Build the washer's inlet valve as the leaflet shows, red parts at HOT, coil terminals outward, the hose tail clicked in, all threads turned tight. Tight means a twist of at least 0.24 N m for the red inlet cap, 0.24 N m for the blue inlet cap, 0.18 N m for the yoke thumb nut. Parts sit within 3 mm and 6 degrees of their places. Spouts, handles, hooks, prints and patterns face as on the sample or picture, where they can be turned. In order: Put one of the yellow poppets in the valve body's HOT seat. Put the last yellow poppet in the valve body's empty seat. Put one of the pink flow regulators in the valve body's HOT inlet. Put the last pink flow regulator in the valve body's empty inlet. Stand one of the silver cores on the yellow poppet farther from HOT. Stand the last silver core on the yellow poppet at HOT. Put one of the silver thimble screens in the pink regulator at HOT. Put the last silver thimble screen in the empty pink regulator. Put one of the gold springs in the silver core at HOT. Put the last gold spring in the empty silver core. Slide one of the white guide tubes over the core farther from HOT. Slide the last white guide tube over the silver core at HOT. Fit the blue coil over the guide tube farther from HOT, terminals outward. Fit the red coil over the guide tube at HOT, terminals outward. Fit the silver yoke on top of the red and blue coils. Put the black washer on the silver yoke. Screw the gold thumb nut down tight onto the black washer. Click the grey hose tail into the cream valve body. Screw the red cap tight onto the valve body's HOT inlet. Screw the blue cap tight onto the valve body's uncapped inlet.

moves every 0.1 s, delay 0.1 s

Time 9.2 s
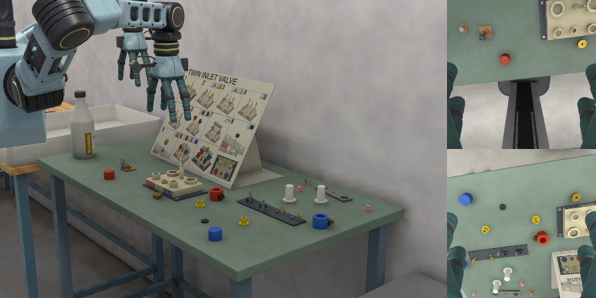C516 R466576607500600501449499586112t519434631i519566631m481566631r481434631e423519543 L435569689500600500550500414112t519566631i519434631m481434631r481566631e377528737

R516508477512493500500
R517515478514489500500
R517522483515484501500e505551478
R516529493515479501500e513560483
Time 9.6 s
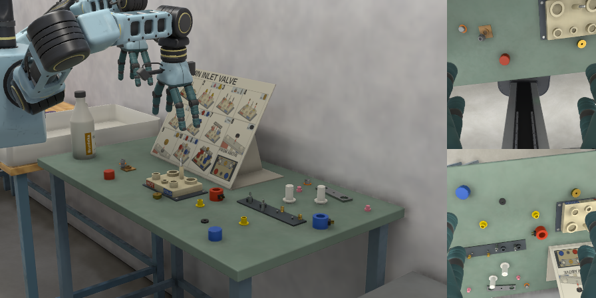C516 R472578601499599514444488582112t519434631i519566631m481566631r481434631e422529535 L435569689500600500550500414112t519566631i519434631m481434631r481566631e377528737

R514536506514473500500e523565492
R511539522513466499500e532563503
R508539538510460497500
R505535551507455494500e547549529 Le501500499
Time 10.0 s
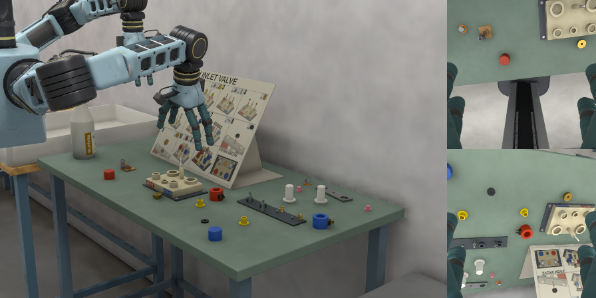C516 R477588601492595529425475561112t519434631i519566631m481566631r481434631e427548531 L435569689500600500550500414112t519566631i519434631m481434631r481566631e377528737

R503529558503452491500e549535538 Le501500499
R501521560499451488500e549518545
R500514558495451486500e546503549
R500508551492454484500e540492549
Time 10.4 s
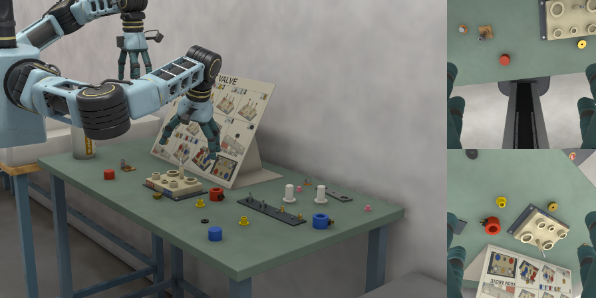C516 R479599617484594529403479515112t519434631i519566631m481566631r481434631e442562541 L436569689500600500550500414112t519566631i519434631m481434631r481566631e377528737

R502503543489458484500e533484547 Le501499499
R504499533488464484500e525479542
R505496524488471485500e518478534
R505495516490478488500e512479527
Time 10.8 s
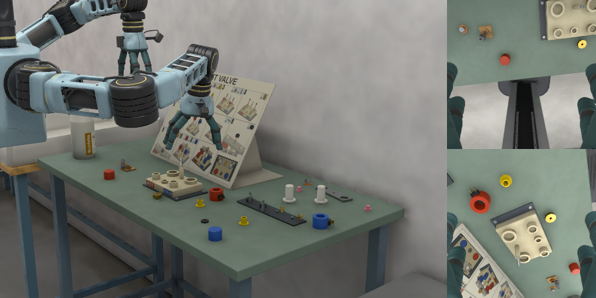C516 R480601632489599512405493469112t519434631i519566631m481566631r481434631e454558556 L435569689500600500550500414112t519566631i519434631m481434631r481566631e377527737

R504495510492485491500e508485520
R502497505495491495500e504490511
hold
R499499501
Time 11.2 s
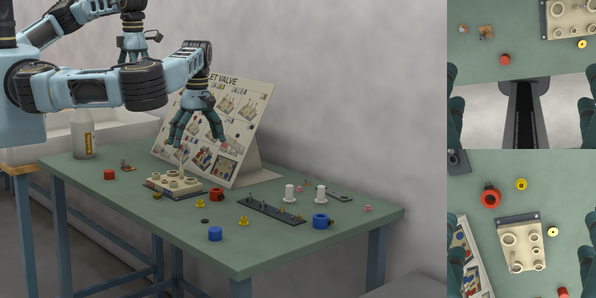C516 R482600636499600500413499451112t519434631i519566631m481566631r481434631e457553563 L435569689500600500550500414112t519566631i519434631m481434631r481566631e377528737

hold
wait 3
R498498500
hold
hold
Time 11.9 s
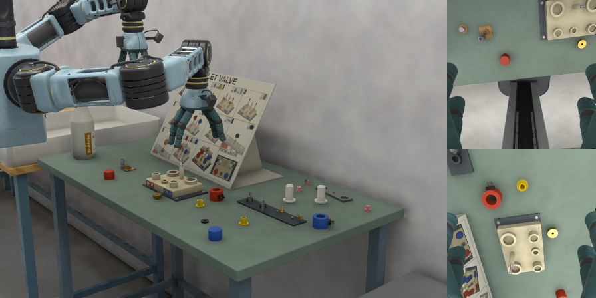C516 R482600636499600500414499450112t519434631i519566631m481566631r481434631e457552564 L435569689500600500550500414112t519566631i519434631m481434631r481566631e377528737

R498499501
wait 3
Rt500501500i500499500m500499500r500501500 L498500501t500499500i500501500m500501500r500499500
R498501500t500512500i500488500m500488500r500512500 L496503503t500488500i500512500m500512500r500488500
R499503500501500500500 L494507507
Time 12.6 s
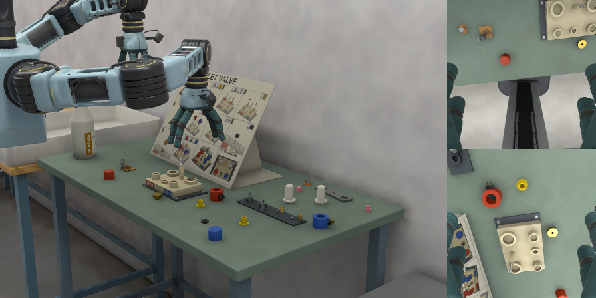C516 R482600636499600500414499450112t519435631i519565631m481565631r481435631e457552564 L435569689500600500550500414112t519565631i519435631m481435631r481565631e377528737

R499506500t500511500i500489500m500489500r500511500 L489514515t500489500i500511500m500511500r500489500
R499510500502500501500t500510499i500490499m500490499r500510499 L484522523t500489500i500511500m500511500r500489500
R498514500503500501500t500511500i500489500m500489500r500511500 L479530532t500489500i500511500m500511500r500489500
R498517500504500502500t500511500i500489500m500489500r500511500 L474536538t500489500i500511500m500511500r500489500
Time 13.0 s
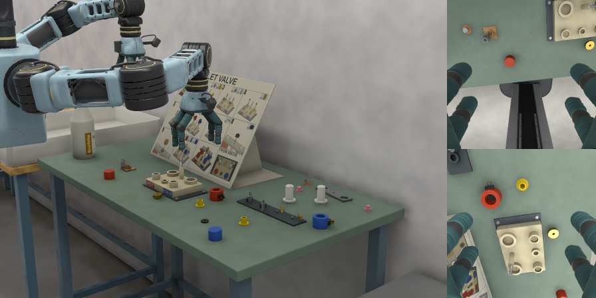C516 R482602636499600501414500449085t519450631i519551631m481551631r481449631e457553563 L432574694500600500551500414085t519550631i519449631m481449631r481551631e374530741

R499519499504500502500t500512500i500489500m500489500r500511500 L472540541t500489500i500511500m500511500r500489500
R499520499504500502500t500512500i500489500m500489500r500511500 L470543542t500489500i500511500m500511500r500489500
R499520499504500502500t500512500i500489500m500489500r500511500 L470543543t500489500i500511500m500511500r500489500
R499520500504500502500t500512500i500489500m500489500r500511500 L470544543t500488500i500511500m500511500r500489500
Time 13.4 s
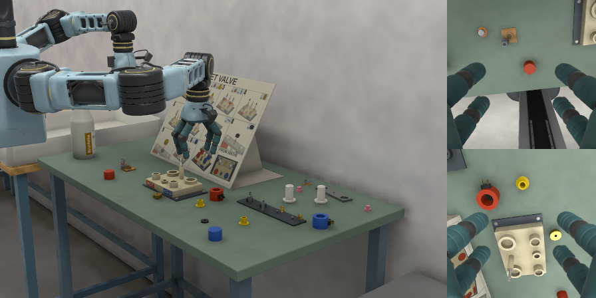C516 R482608636496600506414500449058t519464631i519539631m481539631r481461631e456555561 L424587707500600500551500414059t519536631i519461632m481461632r481539632e364537751

R499521500504500502500t500512500i500488500m500488500r500512500 L471545542t500488500i500512500m500512500r500488500
R499521500504500502500t500505500i500488500m500488500r500512500 L472546539t500492500i500512500m500512500r500488500
R499521499504500502500t500506500i500493500m500493500r500507500 L476543533t500494499i500506499m500506499r500494499
R499520499504500502500i500494500m500494500r500506500 L480540527i500506499m500506499r500494499e474515507
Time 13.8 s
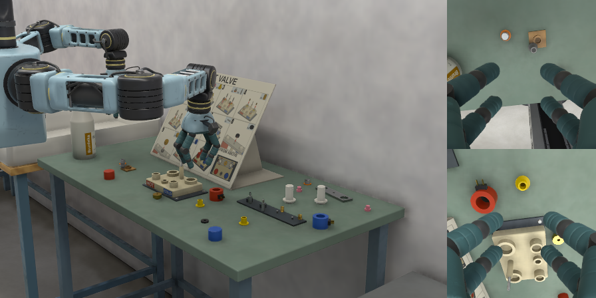C516 R482615636494599510414500449034t519476631i519526632m481526632r481474632e456558560 L416601721500600499551500414034t519524631i519474632m481474632r481526632e350545758

R499520499504500502500t500505499i500494498m500493498r500507498 L487532517t500495498i500506498m500506498r500494498e482511505
R500520499504500502500t500513495i500480493m500480493r500520493 L492523510t500489497i500517495m500517495r500483495
R500521499504500502500t500501500i500498500m500498500r500502500 L496513504t500497500i500506499m500506499r500494499
R500521499504500502500 Lt500490497i500516494m500516494r500484494
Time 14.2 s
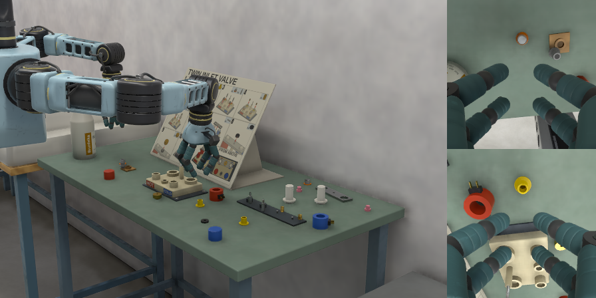C516 R482622636492599514414500449013t519485629i519514629m481514629r481486629e455560559 L412611726500600500551500414016t519516629i519484629m481484629r481516629e343550760

R499521499504500502500 L499502500t500506502i500493503m500493503r500507503
R499520499504500502500t500497501
R499518499504500502500
R499516499
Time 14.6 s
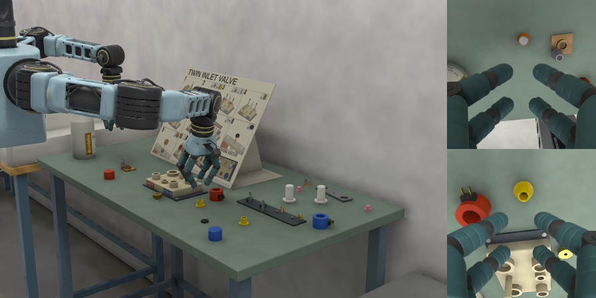C516 R482628636489598518414500449023t519480631i519520631m481519631r481481631e455563558 L412612727500600500551500414021t519519631i519483630m481483630r481517630e343551760

R499512499502501501500m500501500
R499508500 Li500499500m500499500r500501500
R499504500501500500500
hold
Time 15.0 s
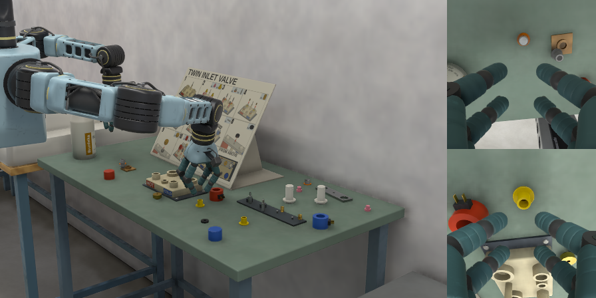C516 R482632636488597520414500450024t519480631i519520631m481520631r481480631e454564557 L412612727500600500551500414026t519521631i519479631m481479631r481521631e343551760

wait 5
L498499499
hold
hold
hold
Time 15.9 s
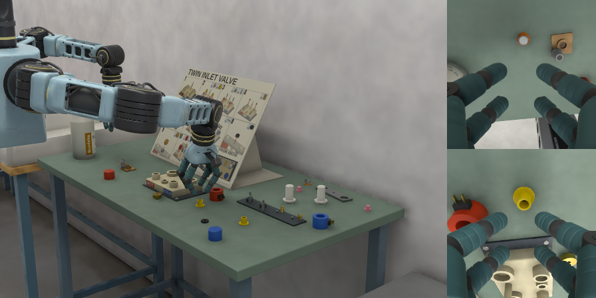C516 R482633636488597521414500449024t519480631i519520631m481520631r481480631e454564557 L411612726500600500550500414026t519521631i519479631m481479631r481521631e343551760

hold
R499502498
R498506498
R498512497
R498516498
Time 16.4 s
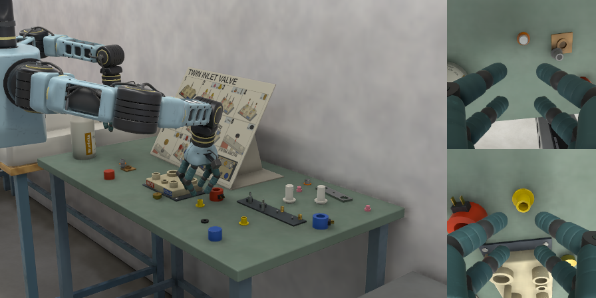C516 R481634636488597521414500449024t519480631i519520631m481520631r481480631e454564557 L411612726500600500551500414026t519521631i519479631m481479631r481521631e343551760

R498516498
R498514499
hold
hold
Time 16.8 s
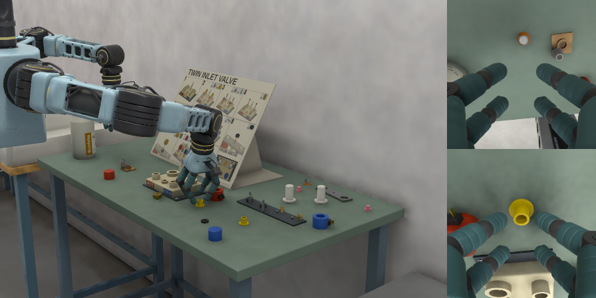C516 R481638635488597521414500449024t519480631i519520631m481520631r481480631e454566557 L411612726500600500551500414026t519521631i519479631m481479631r481521631e343551760

hold
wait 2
Rt500505500i500495500m500495500r500505500
hold
Rt500505500i500495500m500495500r500505500
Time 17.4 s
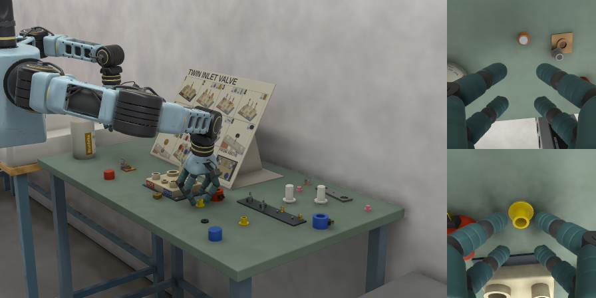C516 R481639635488597521414500449023t519481631i519519631m481520631r481481631e454566558 L411612726500600500551500414026t519521631i519479631m481479631r481521631e343551760

Rt500505500i500495500m500495500r500505500
Rt500505500i500495500m500495500r500505500
Rt500505500i500494500m500495500r500505500
Rt500500499i500500499m500495500r500505500
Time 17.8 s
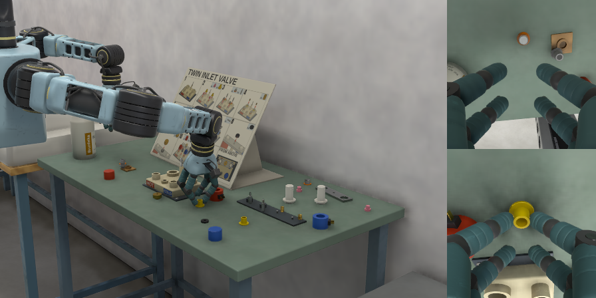C516 R481639635488597521414500449012t519486632i519515632m481514631r481487631e454566558 L411612726500600500551500414026t519521631i519479631m481479631r481521631e343551760

Rt500499499m500495500r500505500
Rm500495500r500505500
Rm500495500r500505500
Rt500503499i500495498m500497498r500503498
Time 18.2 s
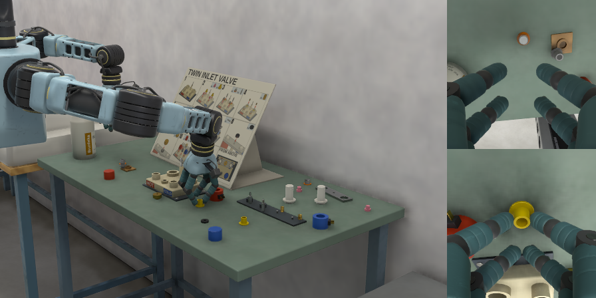C516 R481639635488597521414500449013t519486631i519515631m481509631r481492631e454566558 L411612726500600500551500414026t519521631i519479631m481479631r481521631e343551760

Rt500506498i500490497m500493496r500507496
R500498500
R500497500
R500493500
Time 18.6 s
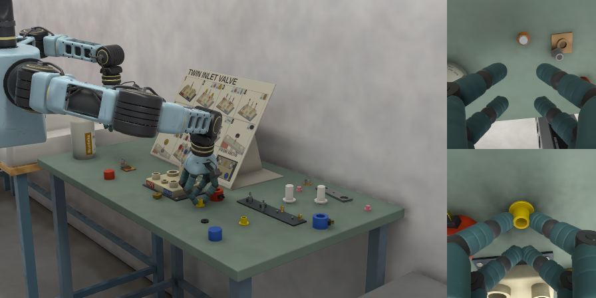C516 R481639635488597521414500449010t519487631i519513631m481506630r481494630e454566558 L411612726500600500551500414026t519521631i519479631m481479631r481521631e343551760

R499488500
R499484499
R499481499
R499483500
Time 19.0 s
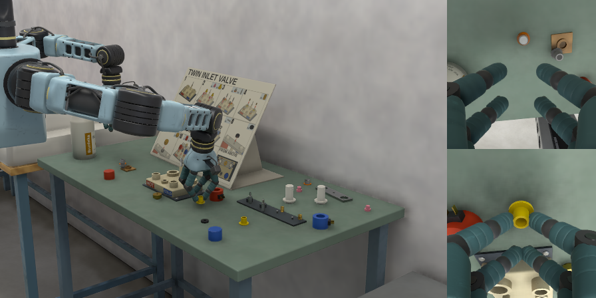C516 R481637635488597521414500449010t519487631i519513631m481506630r481494630e454565557 L411612726500600500551500414026t519521631i519479631m481479631r481521631e343551760

R499486500
R499491500
hold
hold
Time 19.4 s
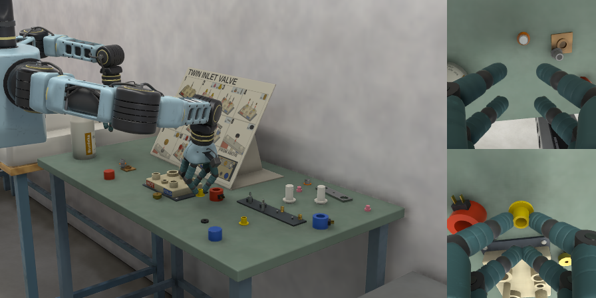C516 R481632635488597521414500449010t519487631i519513631m481506630r481494630e454564556 L411612726500600500551500414026t519521631i519479631m481479631r481521631e343551760

hold
hold
R499494500
R499488500
R498475502e501489500
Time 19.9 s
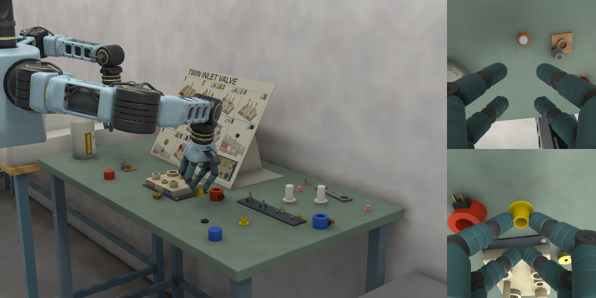C516 R481631635488597521414500449010t519487631i519513631m481506630r481494630e454564556 L411612726500600500551500414026t519521631i519479631m481479631r481521631e343551760

R496463505e502486502
R492453515e505485508
R486449526
R480456540
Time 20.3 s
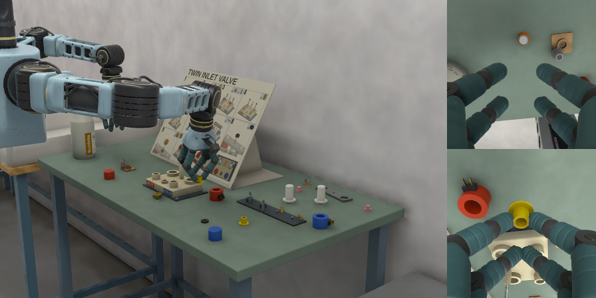C516 R481623636488597521414500449010t519487631i519513631m481506630r481494630e454560556 L411612726500600500551500414026t519521631i519479631m481479631r481521631e343551760

R474466551
R471479559
R468490563
R468499564500500500500
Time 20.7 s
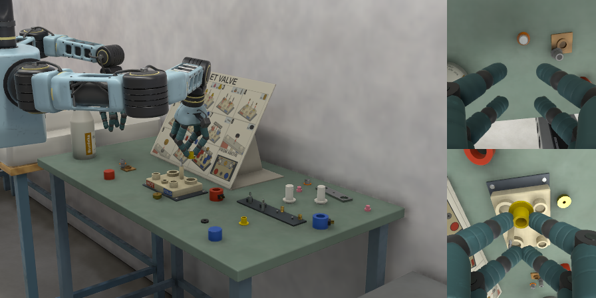C516 R475610649488597521414500449010t519487631i519513631m481506630r481494630e459557567 L411612726500600500551500414026t519521631i519479631m481479631r481521631e343551760

R468508563
R470521559
R473533551e503510551
R480542537
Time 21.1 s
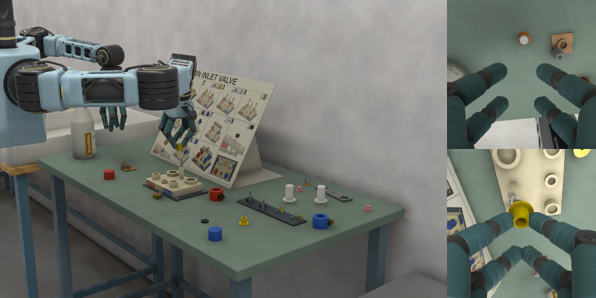C516 R464611672488597520414500449010t519487631i519513631m481506630r481494630e463558585 L411612727500600500550500414026t519521631i519479631m481479631r481521631e343551760

R487544523
R493539511
R497529504
R499517500
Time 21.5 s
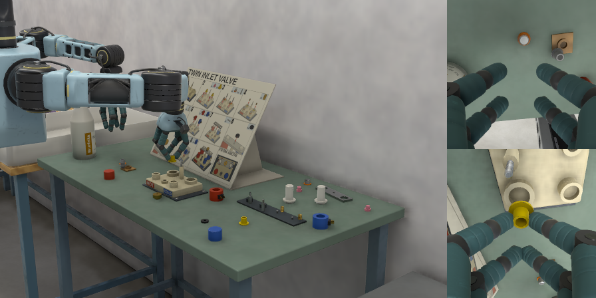C516 R459624682488597520414499449010t519487631i519513631m481506630r481494630e463562595 L411612727500600500550500414026t519521631i519479631m481479631r481521631e343550760

hold
hold
hold
hold
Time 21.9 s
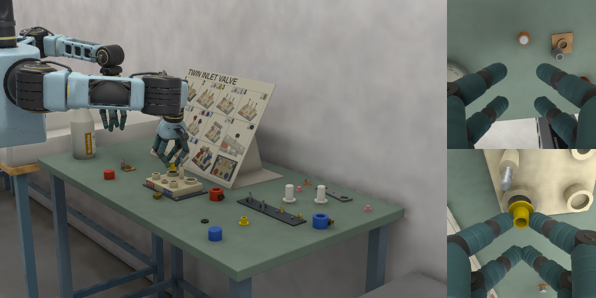C516 R459628682488597520414500449010t519487631i519513631m481506630r481494630e463564595 L411612727500600500551500414026t519521631i519479631m481479631r481521631e343550760

hold
hold
R500500499
R501500498
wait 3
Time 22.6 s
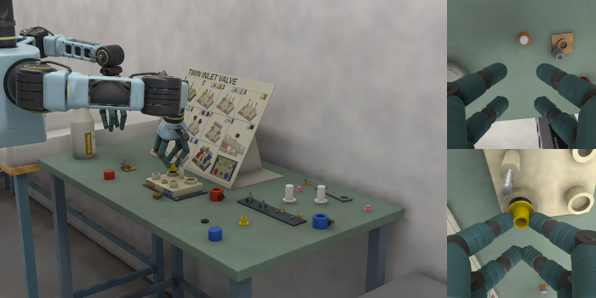C516 R460629682488597520414500449010t519487631i519513631m481506630r481494630e463564595 L411612727500600500551500414026t519521631i519479631m481479631r481521631e343550760

hold
R499500500499500499500
R499502500
R499503501
R499503500
R499503500
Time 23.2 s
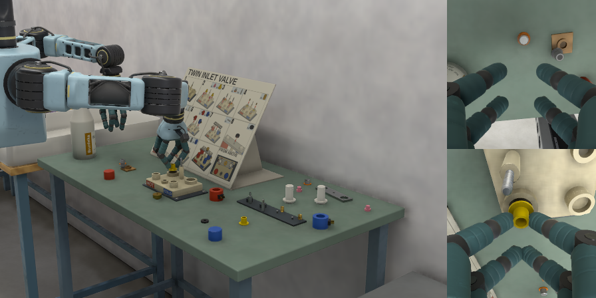C516 R460629682489597520414500449010t519487631i519513631m481506630r481494630e463564595 L411612727500600500551500414026t519521631i519479631m481479631r481521631e343550760

R500502499
R500502499
R500502499
R499503499
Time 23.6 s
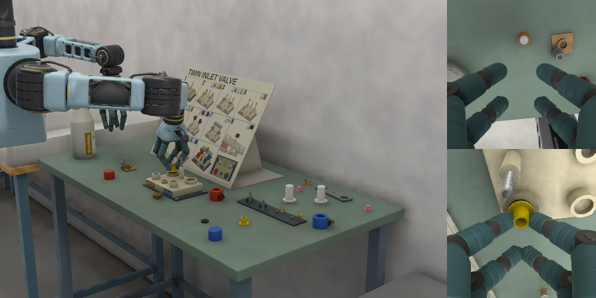C516 R460630682489597519414500449010t519487631i519513631m481506630r481494630e463565596 L411612727500600500551500414026t519521631i519479631m481479631r481521631e343550760

R499504499
hold
hold
hold
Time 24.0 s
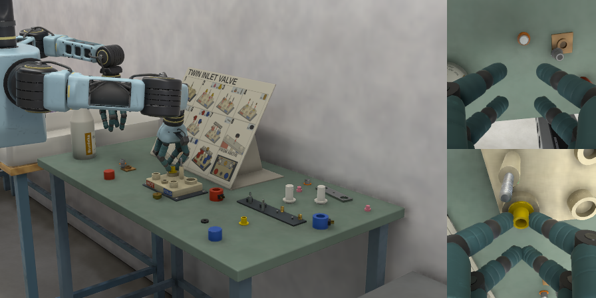C516 R460631682489597520414500449010t519487631i519513631m481506630r481494630e463565596 L411612727500600500551500414026t519521631i519479631m481479631r481521631e343550760

hold
Rt500503500i500496499m500497499r500503499
R500499499t501500500i500501500m500501500r500499500
Rt500498500i500502500m500502500r500498500
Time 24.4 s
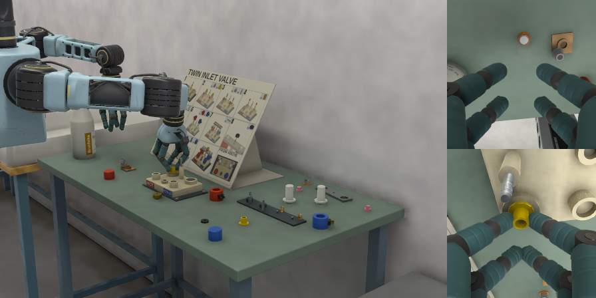C516 R460631682489597519414500449010t519486631i519513631m481507630r481494630e463565596 L411612727500600500551500414026t519521631i519479631m481479631r481521631e343550760

Rt500496500i500504500m500504500r500496500
R499496499t500494500i500506500m500510500r500490500
R499492499t500495500r500490500
R499485499t500499500i500502500m500508500r500491500
